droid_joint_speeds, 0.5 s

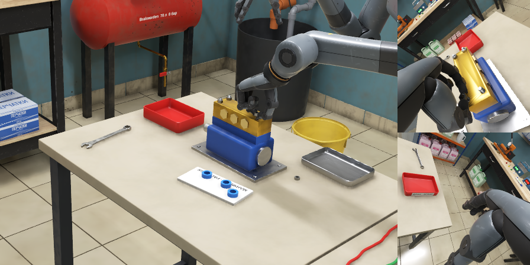R joints 10 10 -17 135 -1 -106 22, 480 -174 263, 0 0 -100, 100 0 0, 96, tips 17 -13 122, 29 106 123, 6 107 125, -18 107 121. L joints 5 73 -23 121 70 -47 -5, 503 279 145, 0 0 -100, -75 66 0, 2, tips 17 -32 107, 25 -56 109, 6 -44 66, -13 -41 60. Torso joints 737. Base. Camera 634 1745 787, 0 -90 -43, -100 -3 5

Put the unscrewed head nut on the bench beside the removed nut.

[0.00, 0.00, 0.00, 0.00, 0.00, 0.00, 0.00, 0.00, 0.000, 0.000, 0.000, 0.000, 0.000, 0.000, 0.000, 0.000, 0.000, 0.000, 0.000, 0.000, -0.01, 0.04, 0.05, 0.04, 0.05, -0.02, 0.01, 1.00, 0.000, 0.000, 0.000, 0.000, 0.000, 0.000, 0.000, 0.000, 0.000, 0.000, 0.000, 0.000, 0.000, 0.000, 0.000, 0.000]
